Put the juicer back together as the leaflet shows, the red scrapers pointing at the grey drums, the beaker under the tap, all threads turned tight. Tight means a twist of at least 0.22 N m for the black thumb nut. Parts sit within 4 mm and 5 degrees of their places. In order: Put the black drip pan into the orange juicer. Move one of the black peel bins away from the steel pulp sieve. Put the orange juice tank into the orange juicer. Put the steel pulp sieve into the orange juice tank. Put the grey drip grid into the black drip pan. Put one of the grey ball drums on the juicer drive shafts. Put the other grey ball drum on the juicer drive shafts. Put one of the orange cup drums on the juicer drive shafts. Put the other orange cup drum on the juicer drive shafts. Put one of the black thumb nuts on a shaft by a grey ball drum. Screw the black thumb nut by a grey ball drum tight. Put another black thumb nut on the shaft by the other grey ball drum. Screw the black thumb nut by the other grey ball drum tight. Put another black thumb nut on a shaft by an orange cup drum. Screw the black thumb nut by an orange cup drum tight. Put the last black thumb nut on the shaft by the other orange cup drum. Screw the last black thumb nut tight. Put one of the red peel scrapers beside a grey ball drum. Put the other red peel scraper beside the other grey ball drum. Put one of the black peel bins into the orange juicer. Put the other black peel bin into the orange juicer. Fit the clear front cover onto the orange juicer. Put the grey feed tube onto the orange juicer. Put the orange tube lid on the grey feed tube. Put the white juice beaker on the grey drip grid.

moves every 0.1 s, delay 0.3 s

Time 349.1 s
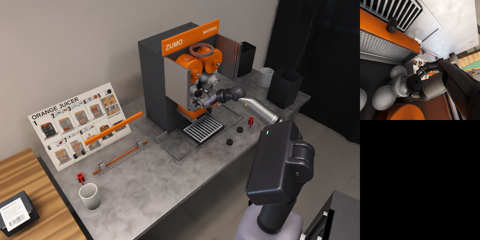C542 R518690501434500575456581461043t513511604i520567605m505567605r491534555e610700437

R500499500547500448500
R500498500546500448500
R500498499546500448500
R500498499547500447500
R500498499547500448500
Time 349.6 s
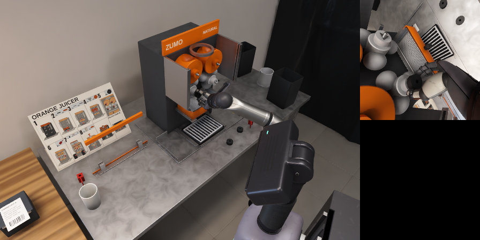C542 R518690502434500575527594523043t513511604i520567605m505567605r491534555e605693439

R500498499547500448500
R500498499547500448500
R500498498547500448500
R499498498547500448500
R499498498547500448500
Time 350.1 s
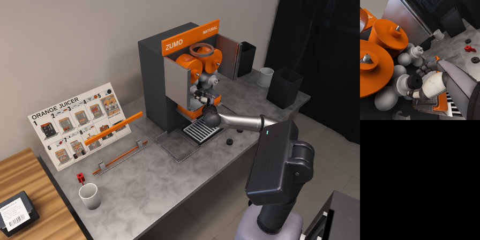C542 R519690502434500575573522564043t513511604i520567605m505567605r491534555e602692441

R499499499547500448500
R500499498547500448500
R500500498547500447500
R500500498547500447500
R499500498547500447500
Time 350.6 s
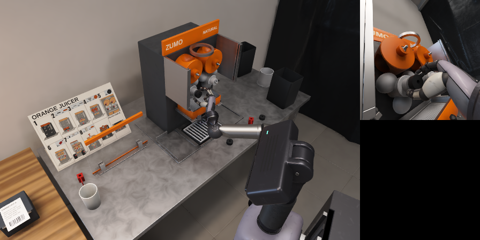C542 R518689502434500575555431547043t513511604i520567605m505567605r491534555e605698439

R499501499546500447500
R500501499546500448500
R501502501544501449500t500505500i500495500m500495500e512494493
R502502502542502451500t500501500
R502501503540502454500t499500500i500495500m500495500e506478499
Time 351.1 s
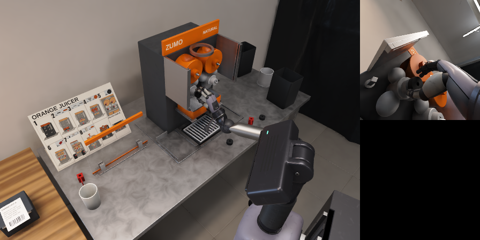C542 R518688501434499575487402487043t513511604i520567605m505567605r491534555e614708434

R501500502529501466500t499499500i500495500m500495500
R500501502516501480500i500496500m500495500
Ri500496500m500495500
R500500500502500497500i500496500m500495500
Ri500496500m500500501
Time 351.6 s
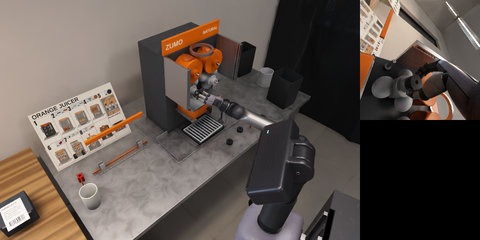C542 R518689501434499575437445445036t513511605i520560605m505560605r491534555e617704432

Ri500495500m500501500
Rt500505500i500499500m500498499
Rt501514498i499495498m500493497r500500498
Rt501523495i498490497m499489496
R500499500494500506500t502528492i498486495m499486494r500500497
R500498499483500520500
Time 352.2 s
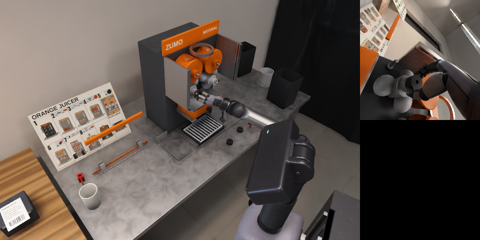C542 R518689501434500575435450443032t513512605i520556606m505557605r491534555e617703432

R500498499471500534500t502528492i498484495m500484494r500500498e497519500
R500498499463500543500i498485495r500500498e495523501
R500498500458500548500t502525493i498488496m500486495r500500498
R500499500455500550500t503528492i498487496m499486494r500501498
R501499501453501551500t504529491m499485494r500501498
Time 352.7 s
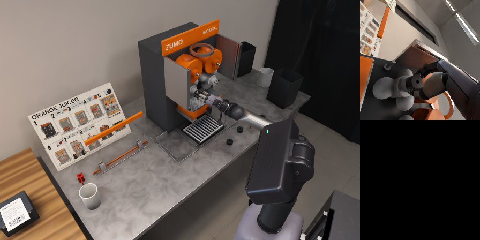C542 R518689501434500575445432452027t513516604i520555605m505555605r491534552e617705432

R501501501453501551500r500501498
R501502501453501552500r500501498
R500502501453501552500
R500503500452501552500
R499503500452501552500
